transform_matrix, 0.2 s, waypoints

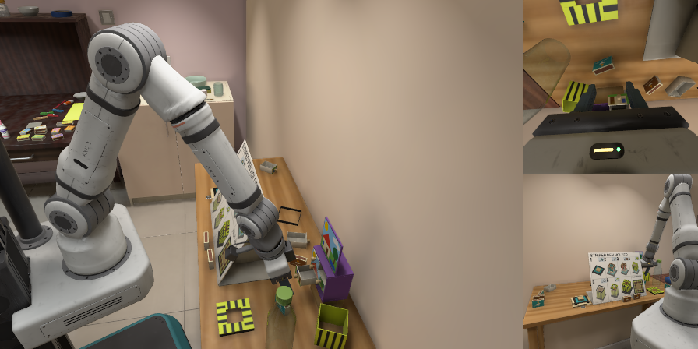R 430 -321 89, 30 -12 -95, 37 93 0, 55. Base. Camera 90 -715 734, 46 70 -55, 84 -54 3
matrix: -0.878 0.371 0.301 0.430 0.350 0.928 -0.124 -0.321 -0.326 -0.003 -0.945 0.089; gripper: 0.055
base: 0.000 0.000 0.000

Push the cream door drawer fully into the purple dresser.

matrix: -0.879 0.371 0.298 0.424 0.350 0.929 -0.122 -0.336 -0.323 -0.003 -0.947 0.089
